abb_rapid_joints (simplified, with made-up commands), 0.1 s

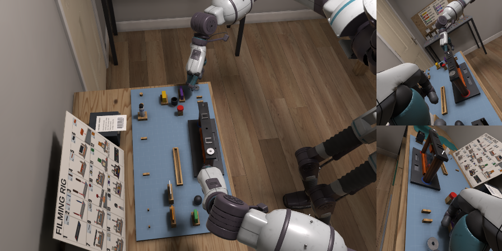R joints 82 73 -62 112 95 -52 -29, 638 -311 46, 0 0 -100, 50 86 1, 30, tips 24 23 137, 24 92 136, 8 54 93. L joints 116 68 -86 100 129 -61 -59, 687 280 190, 2 -19 -98, -16 97 -19, 18, tips 24 -31 133, 26 -85 135, 9 -54 93. Torso joints 413. Base. Camera 828 759 1167, -9 -60 -79, -99 13 1
T_ROB_R: MoveAbsJ [82.0,72.7,-62.3,111.8,94.5,-52.5,-29.2], v10, fine, tool0;
T_ROB_R: g_MoveTo 29.8;
T_ROB_R: Set_thumb [23.9,22.9,136.8];
T_ROB_R: Set_index [24.4,91.9,136.0];
T_ROB_R: Set_middle [8.2,54.2,92.6];
T_ROB_L: MoveAbsJ [115.5,67.7,-86.3,99.7,128.7,-61.5,-59.1], v10, fine, tool0;
T_ROB_L: g_MoveTo 18.4;
T_ROB_L: Set_thumb [24.3,-30.9,133.3];
T_ROB_L: Set_index [25.6,-85.4,135.3];
T_ROB_L: Set_middle [8.7,-54.1,93.2];
Set_torso [412.6];
Set_base [0.0,0.0,0.0];

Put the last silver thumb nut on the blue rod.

T_ROB_R: MoveAbsJ [82.0,72.7,-62.2,111.7,94.5,-52.6,-29.2], v10, fine, tool0;
T_ROB_R: g_MoveTo 25.8;
T_ROB_R: Set_thumb [23.9,26.1,133.4];
T_ROB_R: Set_index [24.4,90.1,135.1];
T_ROB_R: Set_middle [8.1,53.9,93.1];
T_ROB_L: MoveAbsJ [115.1,69.3,-86.0,100.9,127.7,-58.7,-57.3], v80, fine, tool0;
T_ROB_L: g_MoveTo 18.7;
T_ROB_L: Set_thumb [24.8,-30.7,133.2];
T_ROB_L: Set_middle [8.5,-54.3,92.4];
Set_base [0.1,0.0,0.0];
